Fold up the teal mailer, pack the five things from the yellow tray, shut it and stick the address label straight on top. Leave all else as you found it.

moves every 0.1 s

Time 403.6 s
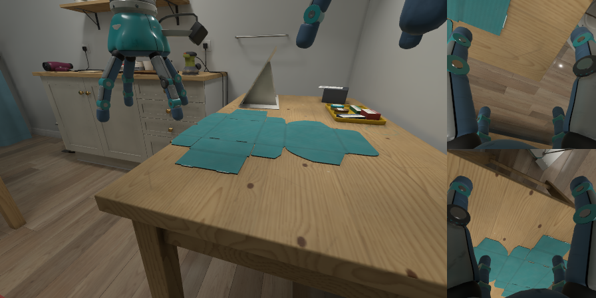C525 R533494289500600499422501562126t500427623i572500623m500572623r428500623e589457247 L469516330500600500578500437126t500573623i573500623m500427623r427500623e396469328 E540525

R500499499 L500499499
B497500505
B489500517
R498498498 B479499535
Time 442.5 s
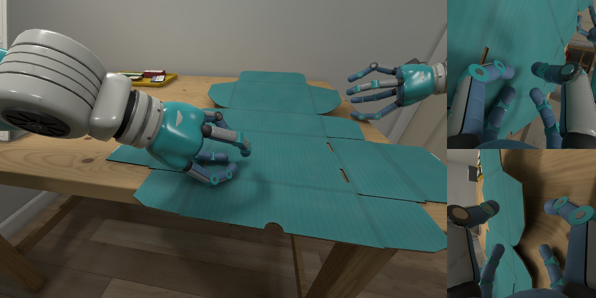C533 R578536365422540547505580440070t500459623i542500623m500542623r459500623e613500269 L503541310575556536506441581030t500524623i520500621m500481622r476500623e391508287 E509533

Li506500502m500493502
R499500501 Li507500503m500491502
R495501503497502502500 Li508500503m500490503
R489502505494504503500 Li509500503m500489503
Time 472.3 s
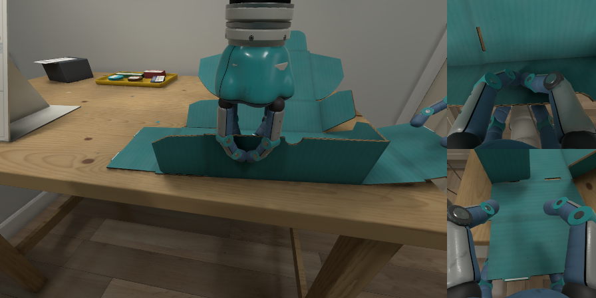C533 R579537311418556512550559564070t500458624i541500624m500542623r458500623e639498235 L508534303500600502580499560001t500506621i507500622m500492621r493500622e436472310 E509533

R494482517501496507500 L499508500
R489473520501494511500
R484465518501495513500r502500500
R478463512502497513500
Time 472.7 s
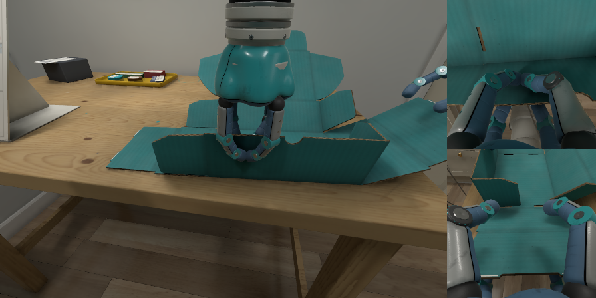C533 R574526318410544507537564568070t500458624i541500624m500542623r457500623e634500243 L508534303500600501580499560001t500506621i507500622m500492621r493500622e436472310 E509533

R472465506501499510500
R466470503500500506500r503500499
R461475503
R460483503e494496514
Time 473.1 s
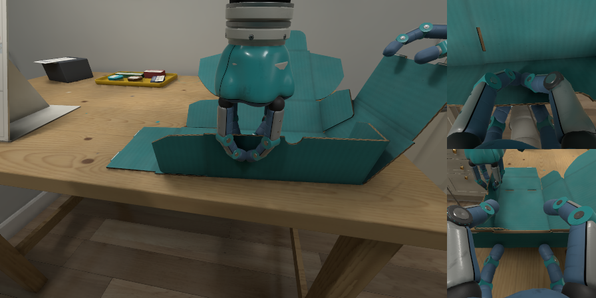C533 R560514320406535507530567569070t500458624i541500624m500542623r459500623e632500248 L508534303500600501580499560001t500506621i507500622m500492621r493500622e436472310 E509533

R461489504e493497515
R468498503
R479506502500500499500
R497511501500500498500
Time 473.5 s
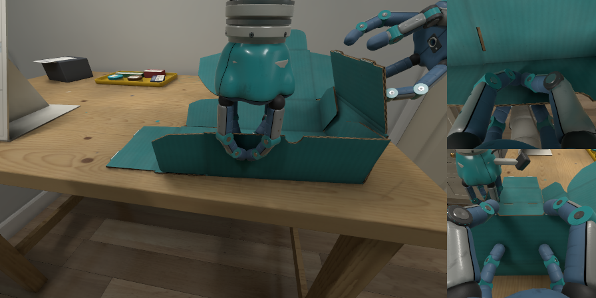C533 R547512321407535507530566569070t500458624i541500624m500541623r460500622e629500253 L508534303500600501580499560001t500506621i507500622m500492621r493500622e436472310 E509533

R511515500500500496500r499500501
R518517502499500495500r498500501 L499507499
R516517504499500496500r497500501
R510514505500500502500
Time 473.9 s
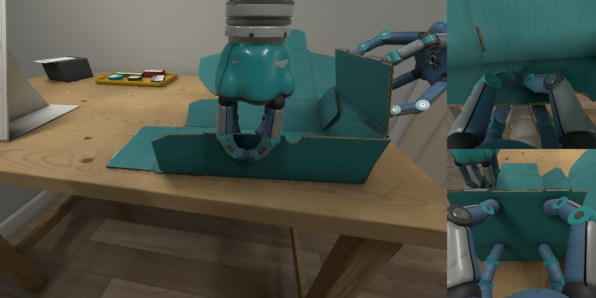C533 R552518322409541507534565568070t500458624i541500624m500541623r459500623e629500252 L508534303500600501580499560001t500506621i507500622m500492621r493500622e436472310 E509533

R503512504501500509500
R501509504501500511500
R500507503501500510500t500500499
R500503501
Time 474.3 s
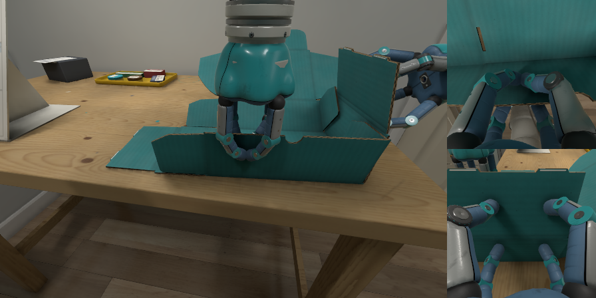C533 R553522324404527507525568569070t500458623i541500623m500542623r458500623e626507251 L508534303500600501580499560001t500506621i507500622m500492621r493500622e436472310 E509533

R500501500
hold
hold
Ri500500499
hold
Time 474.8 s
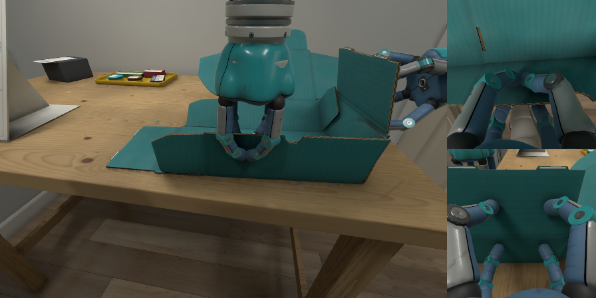C533 R553523324404526507524568569070t500458623i542500623m500542623r458500623e625508251 L508534303500600501580499560001t500506621i507500622m500492621r493500622e436472310 E509533

R499499500
R498499500
Rt500500501
hold
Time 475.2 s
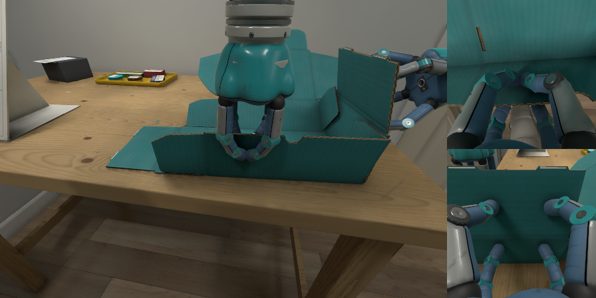C533 R553523324404526507524568569070t500458623i542500623m500542623r458500623e625508251 L508534303500600501580499560001t500506621i507500622m500492621r493500622e436472310 E509533

Ri500500501
R500499500
R502499498500501500500 L500508498 B501500503
R503499496 L501507496 B502500507
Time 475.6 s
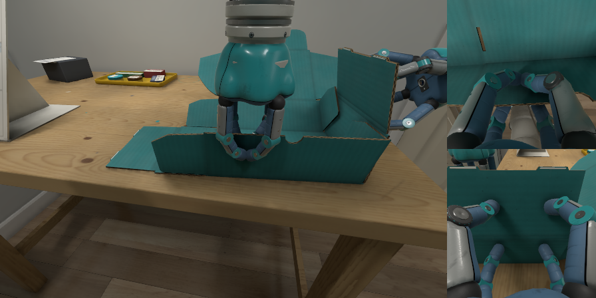C533 R553523323404526508524568569069t500459623i542500623m500542623r458500623e626508251 L508534303500600501580499560001t500506621i507500622m500492621r493500622e436472310 E509533

R504500495500501500500 L503507495499502500500 B503500514
R504499493500501500500 L503507494 B504500519
R504499492500502500500 L502507493498503501500 B505501521
R505499491500502500500i501500500 L502507494498503501500 B505502520
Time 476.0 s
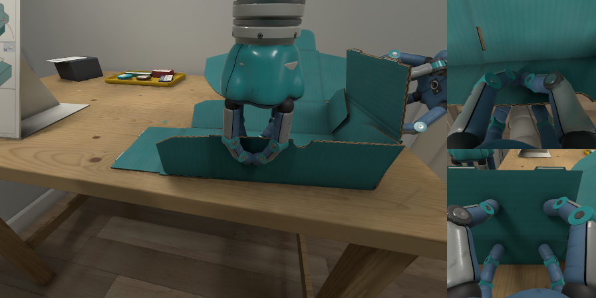C533 R555523321404526509525568569070t500458624i541500623m500542623r458500623e628508247 L510534301500600501582499558001t500506621i507500622m500492621r493500622e438472310 E509533

R507499490500503500500 L504507494499503501500 B505503518
R508499489500503500500 L504507494499504501500 B504503515
R508499490500503500500 L504507495 B503504510
R507499492 L503507496499503501500 B502505506
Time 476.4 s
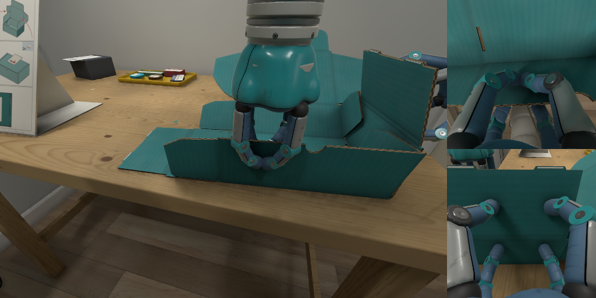C533 R559523316404526514528568567070t500458624i542500623m500542623r458500623e632508240 L513534298500600501584499555001t500506621i507500622m500492621r493500622e441472310 E509533

R506499494500502500500 L503507497499503500500
R505499496500502500500 L504507498498503500500
R505499497 L505507498
R504500499500501500500
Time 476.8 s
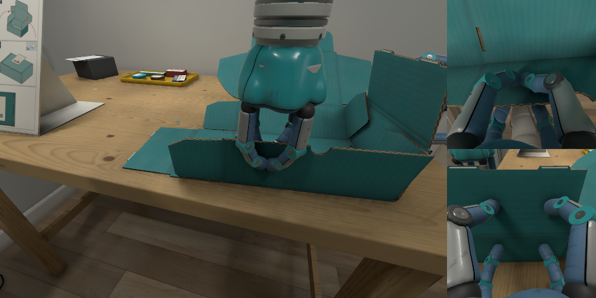C533 R561523315405526516530568567070t500458624i542500623m500542623r458500623e634507237 L514534298500600501585499553001t500506621i507500622m500491622r493500622e443472310 E509533

Rt500500499 L502507498499502500500
L502507498
hold
hold
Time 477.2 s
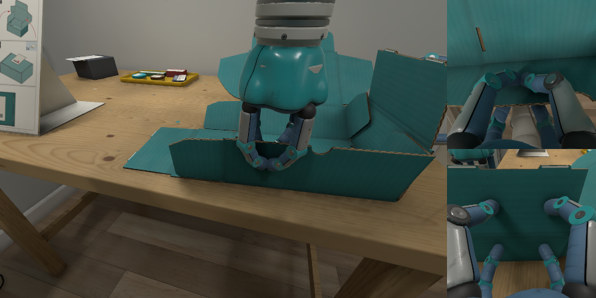C533 R562523315405526516530568567070t500458623i542500623m500542623r458500623e634507237 L514534298500600501585499552001t500506621i507500622m500491622r493500622e443472310 E509533

L499500502500500500500 B500500500
L498501504
hold
Rt500500501
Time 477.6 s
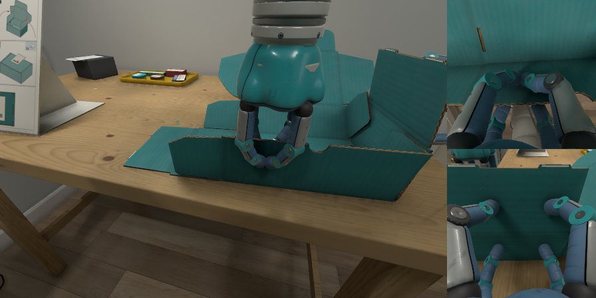C533 R562523315405526516530568567070t500458623i542500623m500542623r458500623e634507237 L513534299500600502585499553001t500506621i507500622m500492622r493500622e442472310 E509533

hold
hold
L499506501
L499509501
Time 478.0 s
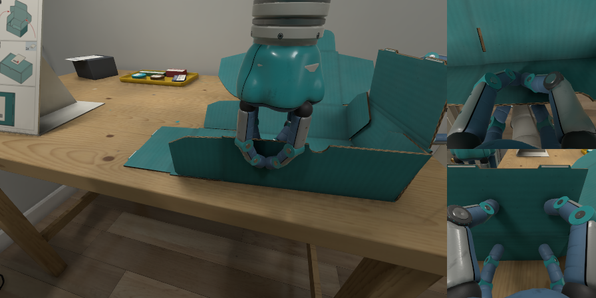C533 R562523315405526516530568567070t500458623i542500623m500542623r458500623e634507237 L513534299500600502585499552001t500506621i507500622m500492621r493500622e442472310 E509533

L499510501
hold
hold
R502505512502496499500t500491499i508500500m500508500r492500500 L499509501
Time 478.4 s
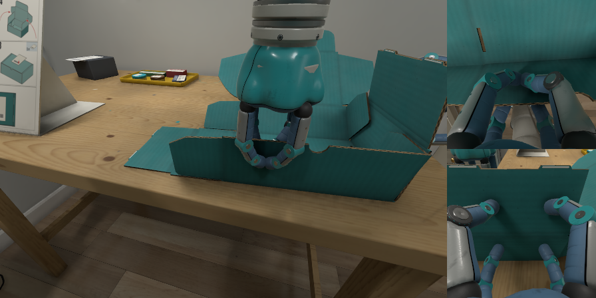C533 R562523315405526516530568567070t500458623i542500623m500542623r458500623e634507237 L514534299500600502585499552001t500506621i507500622m500492621r493500622e442472310 E509533

R505510523504493498500t500484499i512500500m500513500r488500500 L499508501
R506514530505491498500t500487500i513500500m500511500
R506515532506490497500t500495500i511500499 L499507502
R505515533506489497500
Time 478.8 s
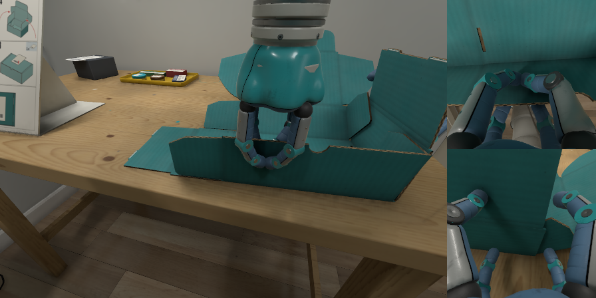C533 R564528326404528506523562575096t500444623i554500623m500553624r447500623e625509251 L513534299500600502585499552001t500506621i507500622m500492621r493500622e442472310 E509533

R505513532507490497500t500502500i501500500
R503509529510492497500i498500500
R501503525514493498500
R498499519517494498500t500502500
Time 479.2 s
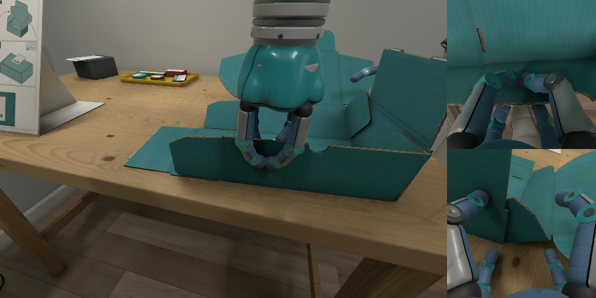C533 R566532338405530498514549586095t500445623i555500623m500554623r446500623e612504268 L513534299500600502585499552001t500506621i507500622m500492621r493500622e442472310 E509533

R495495513517495498500
R494490503513500496500
R492485494509506496500
R492482487507509496500
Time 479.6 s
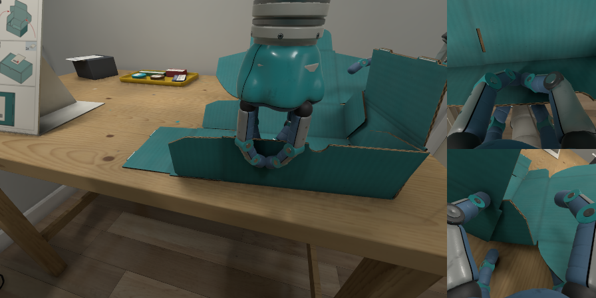C533 R564529339406534503514531594092t500448623i555500623m500554623r446500623e614504266 L513534299500600502585499553001t500506621i507500622m500491622r493500622e442472310 E509533

R489481480508510496500t500499501
R487482474511509495500t500498501
R487485467510507494500
R486490464508505493500t500496501
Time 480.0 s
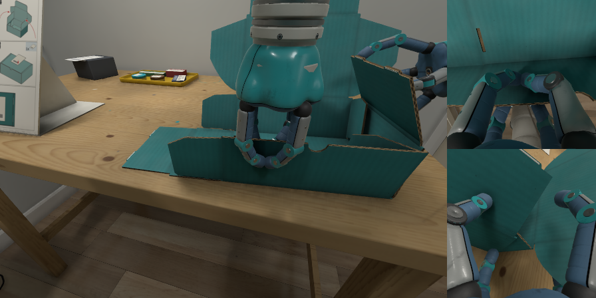C533 R560522330410540518527516595092t500450623i555500623m500555623r446500623e627506251 L513534299500600502585499553001t500506621i507500622m500491622r493500622e442472310 E509533

R487500469504504492500t500495500
R488510478501503492500t500495500m500498500
R491516488497503493500t500495499
R494518495494503494500t500495499m500495500
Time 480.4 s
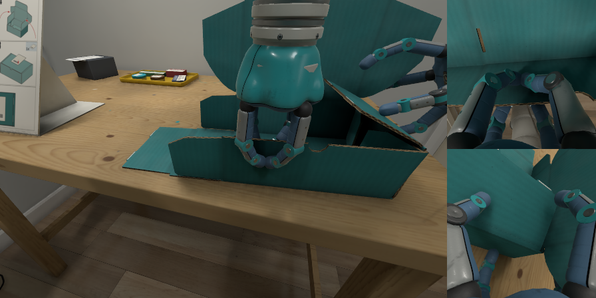C533 R557525321416549524533510594098t500447624i555500623m500558623r446500623e633503244 L513534299500600502585499553001t500506621i507500622m500491622r493500622e442472310 E509533

R497513498495502496500m500494501
Rt500496500m500493501
Rm500493501
R499502497t500498500m500493501
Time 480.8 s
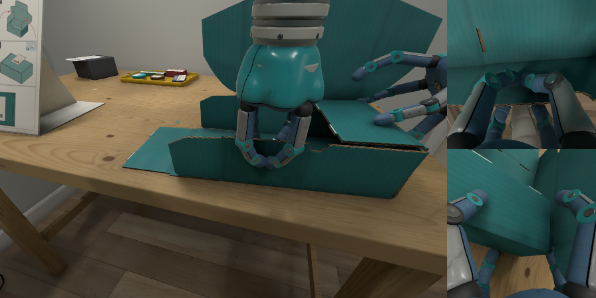C533 R557528321418553524535513593100t500444623i555500623m500557623r446500623e633503244 L513534299500600502585499553001t500506621i507500622m500491622r493500622e442472310 E509533

Rt500499500m500493501
Rt500499500m500493501
Rt500501500
R499502500497502500500t500505500i494500500m500498500r505500500
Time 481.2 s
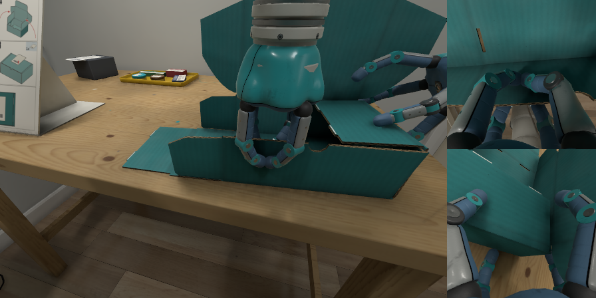C533 R557528321418553524535513593097t500444623i555500623m500555623r446500623e633503244 L513534299500600502585499553001t500506621i507500622m500491622r493500622e442472310 E509533

R500501503493507499500t500506500m500499500e503491503
R501500507488511498500i494500500m500500501
R502499509485514497500t500505500i494500500m500501500r505500500
R501500506484513495500t500504500i494500500r505500500
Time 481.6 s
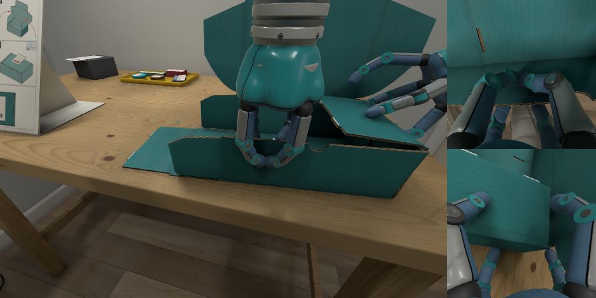C533 R557528324423559526548526584094t500447623i548500623m500555624r451500623e633498247 L513534299500600502585499553001t500506621i507500622m500491622r493500622e442472310 E509533

R499500498485510492500t500504501i495500501r505500500
R496500492485507489500t500504500i495500500r505500500
R494501488484505486500t500504500i495500500r505500500
R494503487485503484500i495500500r505500500
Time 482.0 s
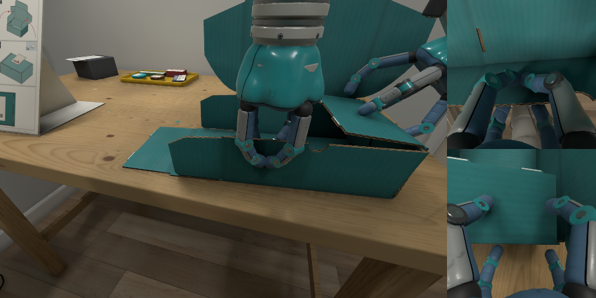C533 R556529321437575519562535570089t500452623i542500623m500555623r457500623e633489253 L513534299500600502585499553001t500506621i507500622m500491622r493500622e442472310 E509533

R495504488487502483500t500503500i495500500r505500500
R496505490490501483500t500505500i495500500r505500500
R497506493493500483500t500505500i495500500r505500500
R497509494494500483500t500505500i495500500r505500500
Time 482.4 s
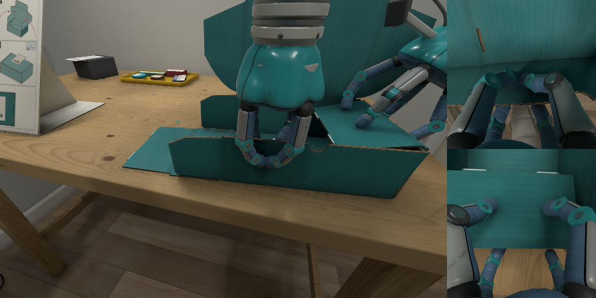C533 R555531317458590508572528564085t500457623i540500623m500555623r463500623e629483261 L514534299500600502585499553001t500506621i507500622m500491622r493500622e442472310 E509533

R498511496495500483500t500505500i499500500r505500500
R498512496496501483500t500505500r505500500
R499512497496501484500t500499500r506500500
R499512498497501485500r505500500
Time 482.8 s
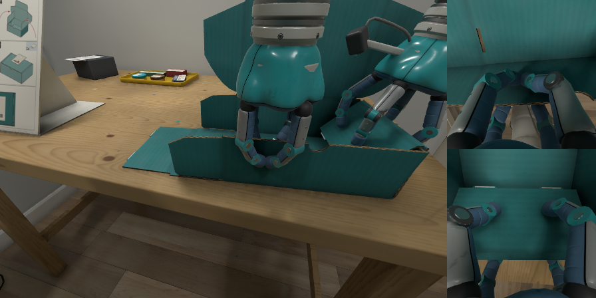C533 R555535315481598503578513562080t500461623i539500623m500555623r468500623e622481269 L514534299500600502585499553001t500506621i507500622m500491622r493500622e442472310 E509533

R500512499498501485500r506500500
R500510499498501487500r506500500
R500507499498501489500r506500500
R501505499t500506499i491500498m500491500r508500497
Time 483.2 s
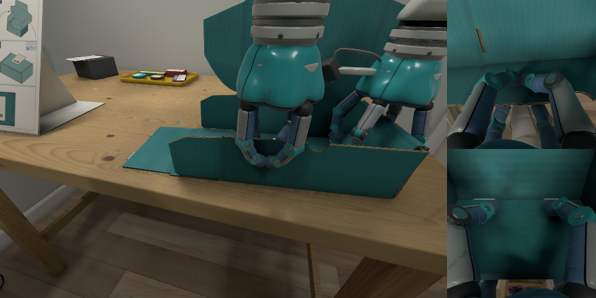C533 R556540314500600500580500560083t500459623i540500623m500555623r474500624e615480274 L514534299500600502585499553001t500506621i507500622m500492621r493500622e442472310 E509533

R502502500500500500500t500519496i473500492m500471497r522500489
R503500500500500504500t500529490i460500482m500456489r534500477
R503498500501500507500t500526490i463500481m500459487r534500476
R502497501501500508500t500514494i473500485m500477491
